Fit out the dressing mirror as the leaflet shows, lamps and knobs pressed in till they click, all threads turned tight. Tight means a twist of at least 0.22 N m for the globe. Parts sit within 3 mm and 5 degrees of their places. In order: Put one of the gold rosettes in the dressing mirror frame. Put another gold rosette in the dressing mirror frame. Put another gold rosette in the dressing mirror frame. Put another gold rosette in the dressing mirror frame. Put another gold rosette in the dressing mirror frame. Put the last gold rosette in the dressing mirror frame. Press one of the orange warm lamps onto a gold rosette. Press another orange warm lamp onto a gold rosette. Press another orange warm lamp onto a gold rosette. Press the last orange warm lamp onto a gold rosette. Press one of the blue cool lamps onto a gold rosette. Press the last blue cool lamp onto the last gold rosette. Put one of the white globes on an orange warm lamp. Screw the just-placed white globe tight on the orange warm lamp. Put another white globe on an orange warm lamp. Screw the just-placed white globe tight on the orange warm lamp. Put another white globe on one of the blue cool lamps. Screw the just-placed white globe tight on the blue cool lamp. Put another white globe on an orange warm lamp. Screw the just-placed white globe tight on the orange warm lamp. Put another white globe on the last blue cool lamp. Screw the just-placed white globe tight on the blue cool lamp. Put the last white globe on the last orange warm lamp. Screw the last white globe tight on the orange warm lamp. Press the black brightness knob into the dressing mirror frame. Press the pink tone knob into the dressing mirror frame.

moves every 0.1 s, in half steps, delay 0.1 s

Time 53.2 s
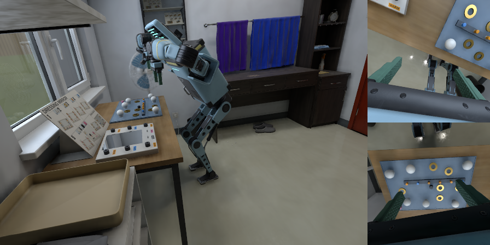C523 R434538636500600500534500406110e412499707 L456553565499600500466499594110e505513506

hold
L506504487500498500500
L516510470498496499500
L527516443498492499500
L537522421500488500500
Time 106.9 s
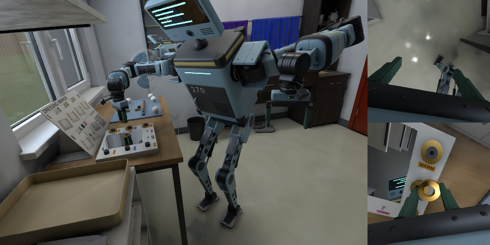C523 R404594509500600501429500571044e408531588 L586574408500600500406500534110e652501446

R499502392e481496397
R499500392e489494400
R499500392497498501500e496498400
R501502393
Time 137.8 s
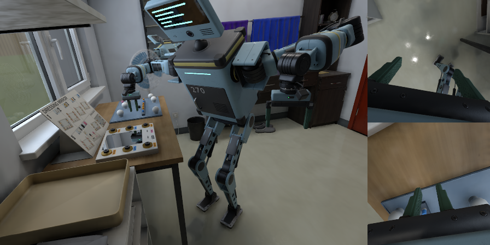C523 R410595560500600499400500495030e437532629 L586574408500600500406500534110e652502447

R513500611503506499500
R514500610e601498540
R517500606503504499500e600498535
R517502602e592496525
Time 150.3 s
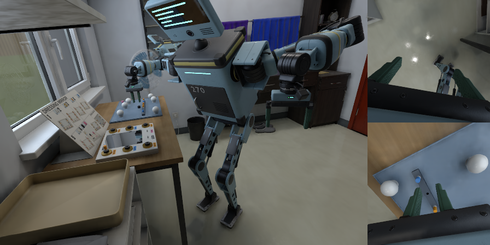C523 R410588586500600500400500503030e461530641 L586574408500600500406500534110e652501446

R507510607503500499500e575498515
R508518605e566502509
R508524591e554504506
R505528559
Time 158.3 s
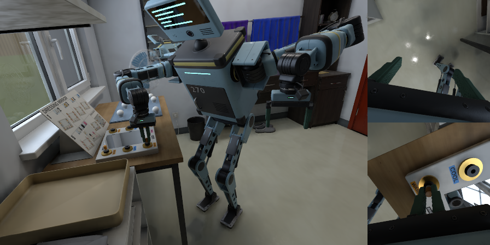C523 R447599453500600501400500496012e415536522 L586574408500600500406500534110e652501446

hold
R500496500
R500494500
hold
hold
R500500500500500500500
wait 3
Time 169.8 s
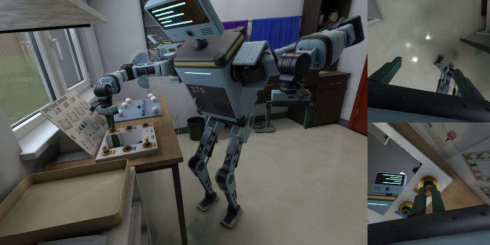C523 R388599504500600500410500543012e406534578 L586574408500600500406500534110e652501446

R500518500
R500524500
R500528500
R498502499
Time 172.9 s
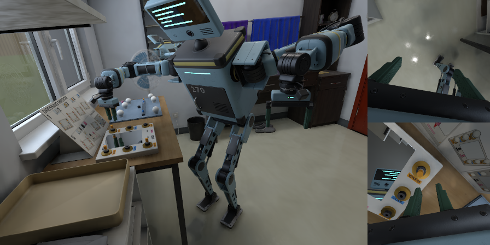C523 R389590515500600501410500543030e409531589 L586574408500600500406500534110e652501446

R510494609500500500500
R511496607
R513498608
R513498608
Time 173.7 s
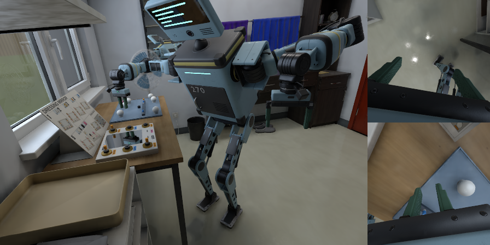C523 R394588565500600499410500543030e439531630 L586574408500600500406500534110e652501446

R511498607
R511498607
R512498610502498501500
R512498610e571500527
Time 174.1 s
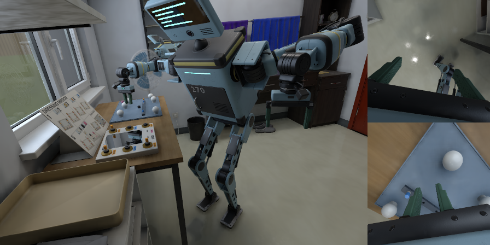C523 R396588585500600500410500543030e452531638 L586574408500600500406500534110e652501446

R512498610e566502521
R511500607501500498500e559502516
R511498607e553502512
R511496607e549500510
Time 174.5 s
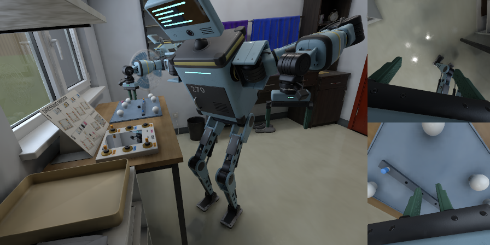C523 R398589609500600500409500542030e467531643 L586574408500600500406500534110e652501446

R513498608e541498507
R513500608e535498505
R511502607e527500504
R513504608503498499500e518500503
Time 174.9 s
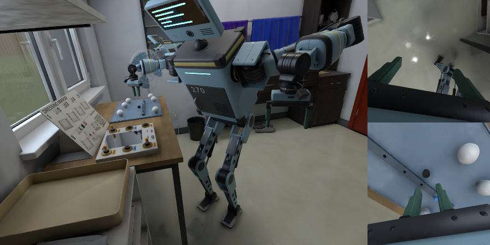C523 R401588632500600499409500542030e476531645 L586574408500600500406500534110e652501447

R512508606e509502501
R511516600e500506500
R510522587500500500500e496508499
R507526561e496510499
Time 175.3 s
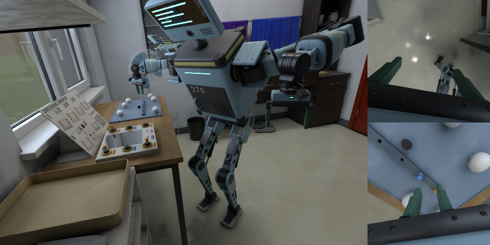C523 R403591654500600500409500541030e479532645 L586574408500600500406500534110e652501446

R503524531
R500514510
R501504503
hold
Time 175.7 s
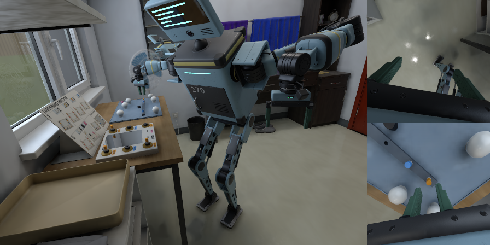C523 R404595663500600500409500541030e478534645 L586574408500600500406500534110e652501446

hold
R498514499
R498530499
R498540499
R500544500
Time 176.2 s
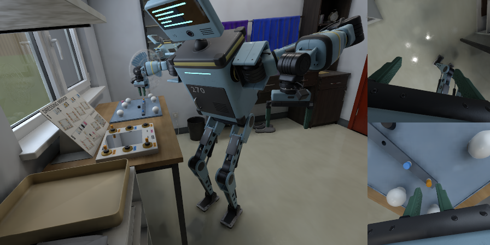C523 R404598663500600500409500541030e478534645 L586574408500600500406500534110e652501446

R500538500e496522499
R500526500
R498514499
hold
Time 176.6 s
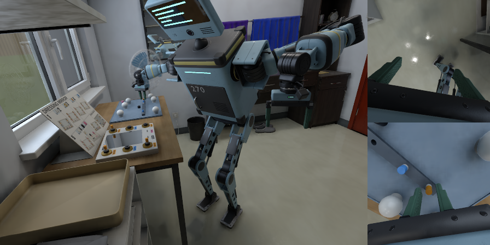C523 R403606663500600500409500541030e477538645 L586573408500600500406500534110e652501446

hold
R500498500500500500470
hold
hold
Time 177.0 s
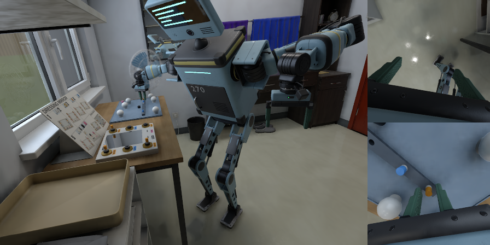C523 R403607663500600500409500541024e477538645 L586574408500600500406500534110e652501446

hold
hold
hold
R500478500
R497456493
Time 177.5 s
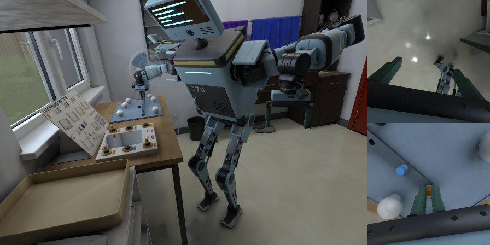C523 R403607663500600500409500541012e477538645 L586574408500600500406500534110e652501446

R491442467
R485442441e497482501
R479454415e496488499
R477470399e484490499
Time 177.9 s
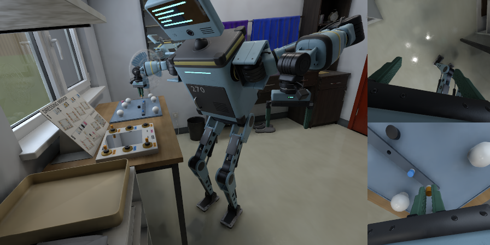C523 R402596656500600500409500541012e478534645 L586574408500600500406500534110e652501446

R478482390e480492498
R481492387e473496496
R485496388e472500495
R489498386e466504493
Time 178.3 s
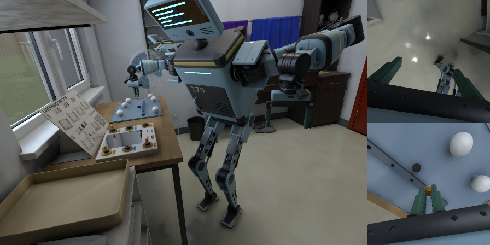C523 R397590631500600501409500541012e472532644 L586574408500600500406500534110e652501446

R495500387
R498502387499500502500
R502504387e455502488
R508502386e451504486 Le500500500
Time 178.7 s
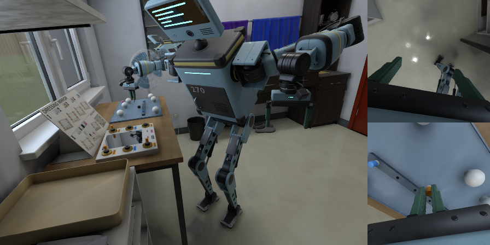C523 R397590606500600501409500541012e463532642 L586574408500600500406500534110e652501446

R512502384497500501500e446504480
R518502389
R523498389
R526500389
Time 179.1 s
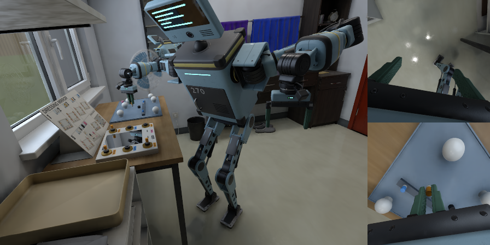C523 R399590585500600501409500541012e454532639 L586574408500600500406500534110e651502447

R532502391
R536502391
R541502395497502501500
R545502395
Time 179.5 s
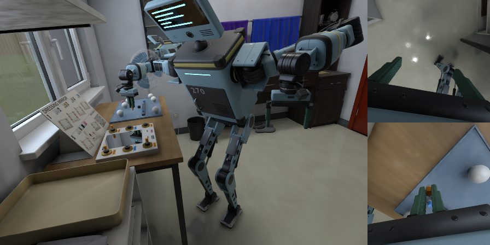C523 R406590562500600501409500541012e440531630 L586574408500600500406500534110e652502447

R549502398498500499500
R552502400e426498424
R557502400498500499500e427496416
R560504403e430494408
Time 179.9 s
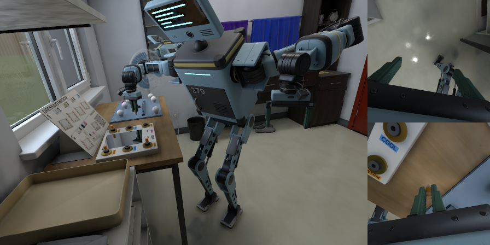C523 R417590540500600501409500542012e424532616 L586574408500600500406500534110e652502447

R564508408498500499500
R561508416
R549512436
R532514457
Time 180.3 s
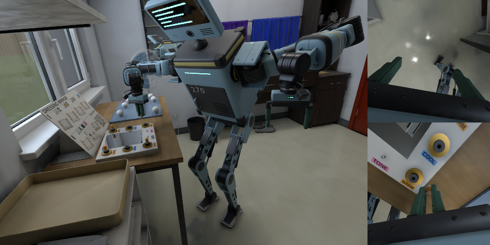C523 R430592520500600501409499541012e411531594 L586574408500600500406500534110e652501446

R516510480
hold
R500500500498500499500
hold
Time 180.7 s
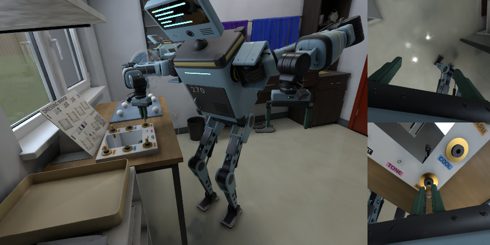C523 R435594515500600501409500542012e408532586 L586574408500600500406500534110e652501446

hold
R500504500
R500508500
R498510499
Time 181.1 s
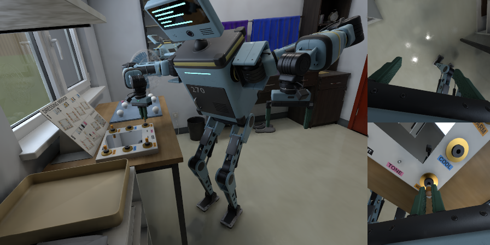C523 R435594514500600500409500542012e408532586 L586574408500600500406500534110e652501446

R498510499
R500510500
R502510501
R500512500
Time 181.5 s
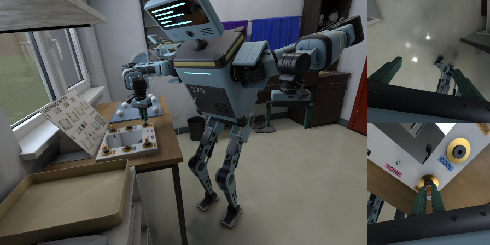C523 R435596514500600500409500542012e408533586 L586574408500600500406500534110e652501446

R500512500
R500512500
R502512501
R502518501
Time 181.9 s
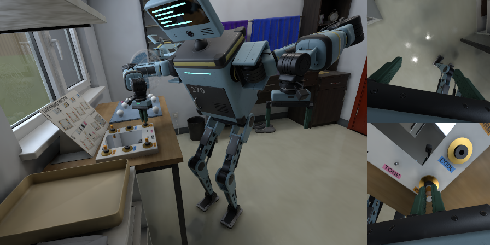C523 R434598514500600500409500542012e408534586 L586574408500600500406500534110e652501446

R501522503
R498500499500500500500
R499500502
hold
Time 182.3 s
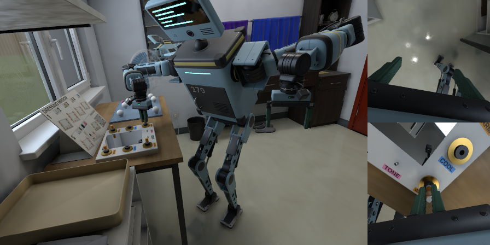C523 R434598514500600500409500542012e408534586 L586574408500600500406500534110e652501446

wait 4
R501498503
R501496503
hold
hold
R500500500
hold
hold
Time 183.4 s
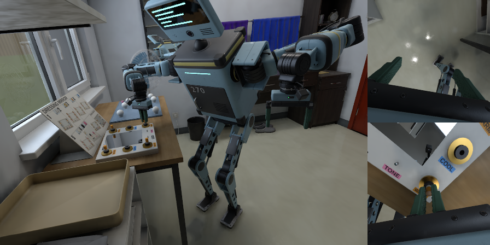C523 R434598514500600500409500542012e408534586 L586574408500600500406500534110e652501446

hold
R502500501500500500518
R501498503
R501496503
R500496500
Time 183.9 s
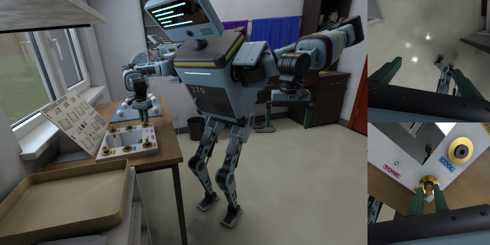C523 R435598514500600500409500542030e408534586 L586574408500600500406500534110e652501446

hold
hold
R500498500
R499488502
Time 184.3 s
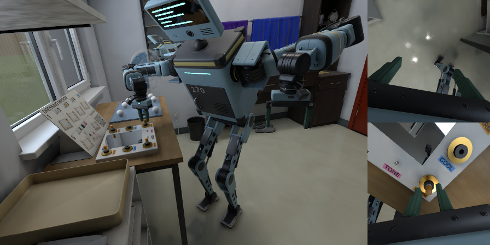C523 R435598514500600500409500542030e408534586 L586574408500600500406500534110e652501446

R498478503
R487478515
R474484531
R459488552
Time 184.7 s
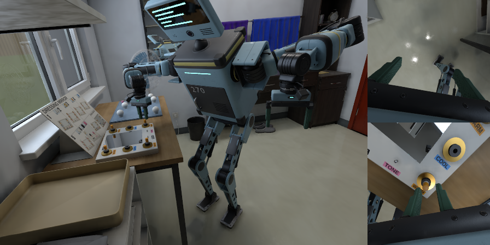C523 R433594517500600500409500542030e409533588 L586574408500600500406500534110e652501446

R448492571
R447494585
R452496591502500501500
R460498594
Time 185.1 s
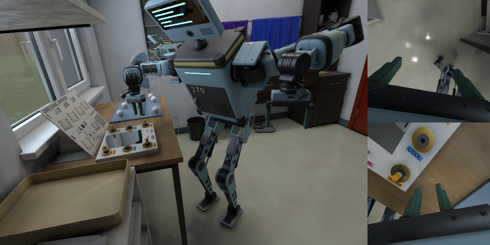C523 R422592532500600499409501542030e417532606 L586574408500600500406500534110e652501446

R467498597
R476498598e579500579
R484500601e588502570
R494502600502500501500e594502568
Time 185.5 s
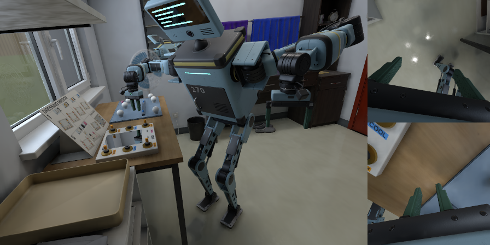C523 R416592553500600499409501542030e433531625 L586574408500600500406500534110e652501447

R503504602e597498557
R511506597503500499500e597496550
R515508591e594492540
R514512571e574496527
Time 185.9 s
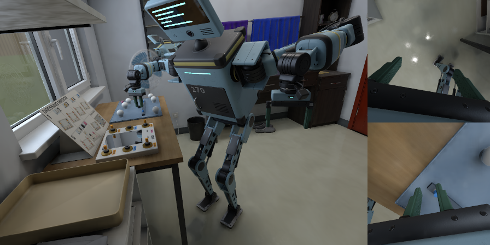C523 R417593574500600500409500542030e454531638 L586574408500600500406500534110e652501447

R511514547
R506512523
hold
hold
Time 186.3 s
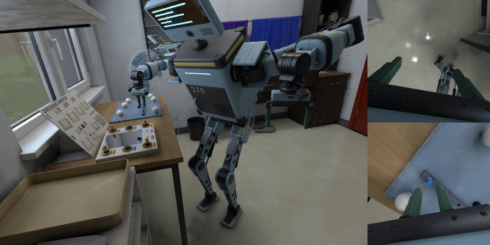C523 R418596583500600500409500542030e466530643 L586574408500600500406500534110e652501447

R500500500
hold
R500512500
R500526500
R500538500
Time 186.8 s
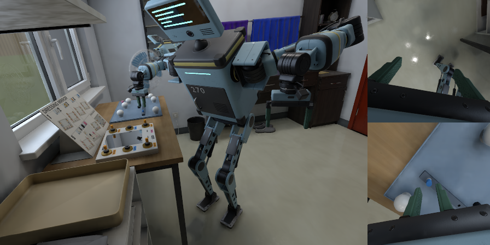C523 R418597583500600500409500542030e465530643 L586574408500600500406500534110e652501447

R499544502e491504499
R498538499e493508500
R498528499
R500516500
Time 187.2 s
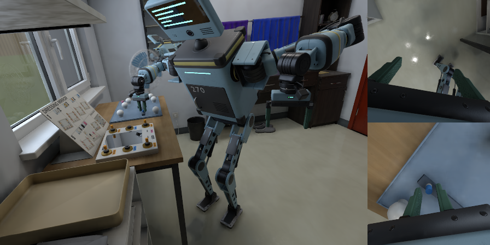C523 R418606583500600500409500542030e463530642 L586574408500600500406500534110e652501446

hold
hold
R500500500500500500470
hold
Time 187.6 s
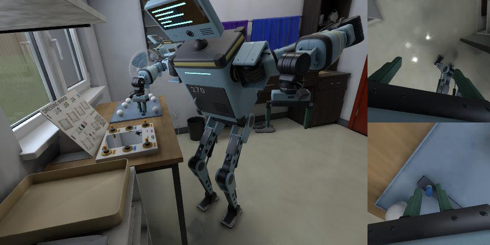C523 R418607583500600500409500542030e463531642 L586574408500600500406500534110e652501446

hold
hold
hold
hold
R500480500
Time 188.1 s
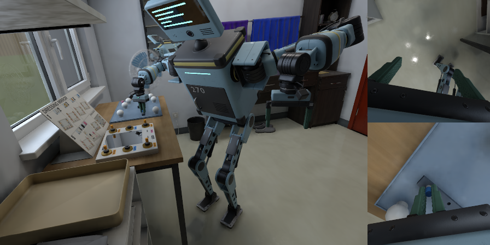C523 R418607583500600500409500542012e463531642 L586574408500600500406500534110e652501446

R499458494
R494446474
R488446448e456510487
R483458423
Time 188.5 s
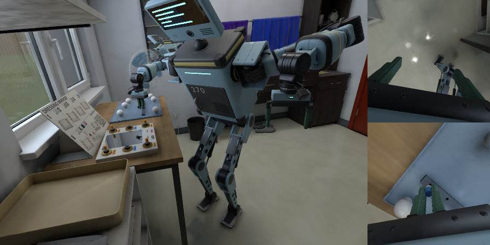C523 R417598579500600500409500542012e462530642 L586574408500600500406500534110e652501446

R480470406500498500500
R481482397
R483490394
R486496393497498501500
